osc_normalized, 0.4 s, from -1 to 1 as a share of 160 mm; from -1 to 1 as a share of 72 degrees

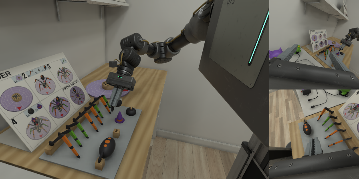R 427 -182 149, 23 63 -74, 95 -32 2, 5. L 545 294 306, 51 -85 -15, -86 -51 -4, 110. Base. Camera 316 362 485, 5 -90 -44, -100 -8 5

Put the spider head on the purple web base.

[0.380, -0.674, 0.168, -0.092, -0.047, -0.393, 1.00, 0.000, 0.000, 0.000, 0.000, 0.000, 0.000, -1.00, 0.000, 0.000, 0.000]
